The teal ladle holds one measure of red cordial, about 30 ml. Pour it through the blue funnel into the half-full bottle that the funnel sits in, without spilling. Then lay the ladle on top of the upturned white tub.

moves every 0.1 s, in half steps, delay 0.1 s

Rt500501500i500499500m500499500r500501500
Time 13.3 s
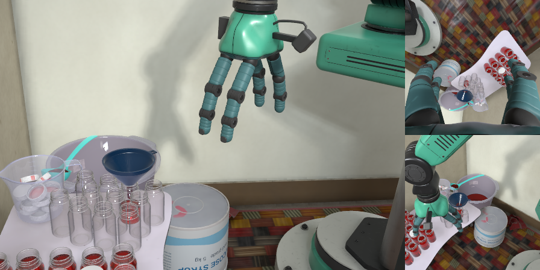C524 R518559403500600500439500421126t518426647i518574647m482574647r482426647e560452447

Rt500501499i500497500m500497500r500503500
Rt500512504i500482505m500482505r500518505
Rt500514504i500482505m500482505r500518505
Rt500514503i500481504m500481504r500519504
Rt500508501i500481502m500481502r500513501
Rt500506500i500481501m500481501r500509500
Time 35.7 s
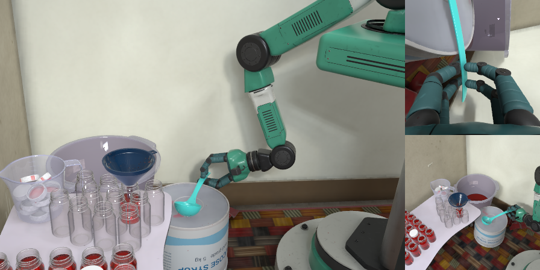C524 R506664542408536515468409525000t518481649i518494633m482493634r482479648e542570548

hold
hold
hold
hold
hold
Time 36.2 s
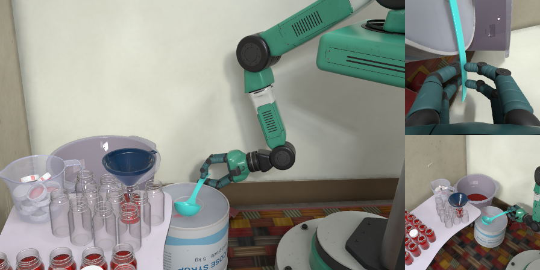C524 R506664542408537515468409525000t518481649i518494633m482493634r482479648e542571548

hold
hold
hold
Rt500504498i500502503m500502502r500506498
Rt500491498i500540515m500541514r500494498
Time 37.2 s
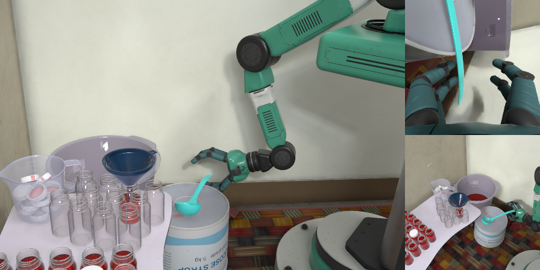C524 R506664542408537515468409525069t518461646i518546647m482546647r482462646e542571548

Rt500501500i500495500
hold
hold
hold
R506500500
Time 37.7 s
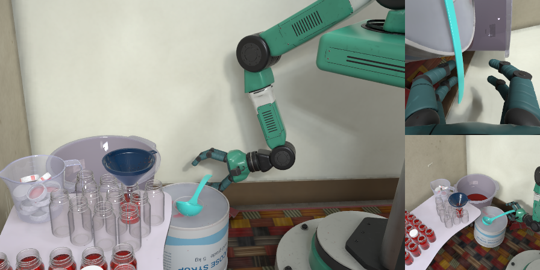C524 R506664542408537515468409525060t518462647i518538647m482538647r482462647e542571548

R514500498
R530498494499502496500
R546494490498504489500
R549480488496508481500
R543464488494512473500
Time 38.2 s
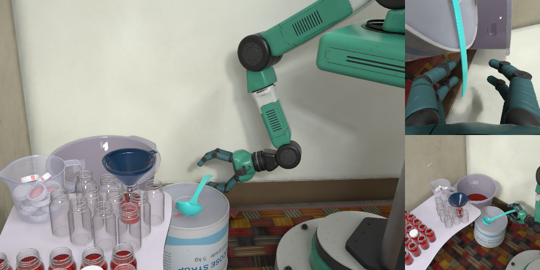C524 R512664541410540516465410526060t518462647i518538647m482538647r482462647e543570550

R527444486494512470500
R512428483493512469500
R499420482494510473500
R491418484496508481500
R489432488498506489500
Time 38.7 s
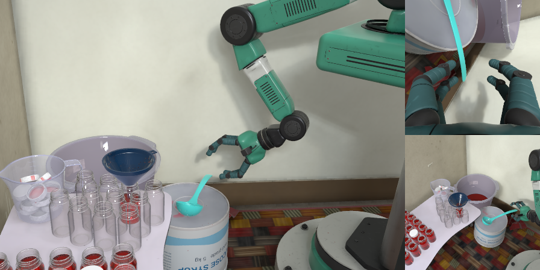C524 R519650537424562522447423535060t518462647i518538647m482538647r482462647e527550544

R489452491
R495474494499502499500
hold
R499500499500500500500
hold
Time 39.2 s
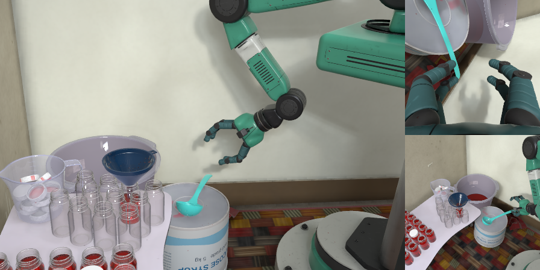C524 R517639535428566523444426538060t518462647i518538647m482538647r482462647e521537538

R500500500
hold
hold
hold
hold
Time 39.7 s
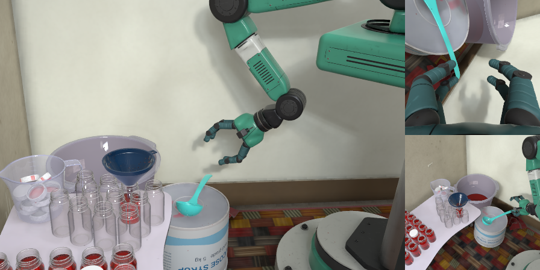C524 R517639535428566523444426538060t518462647i518538647m482538647r482462647e521537538

hold
hold
hold
hold
hold
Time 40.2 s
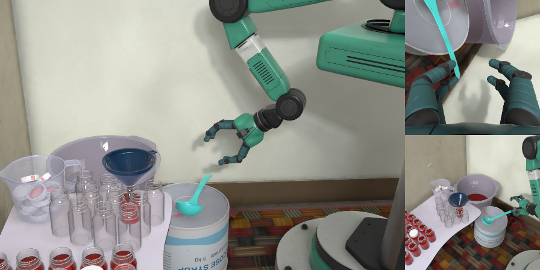C524 R517639535428566523444426538060t518462647i518538647m482538647r482462647e521537538

hold
hold
hold
hold
hold
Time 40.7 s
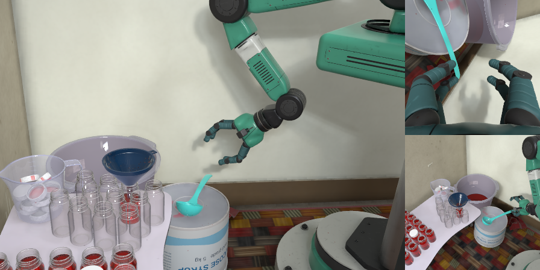C524 R517639535428566523444426538060t518462647i518538647m482538647r482462647e521537538

done
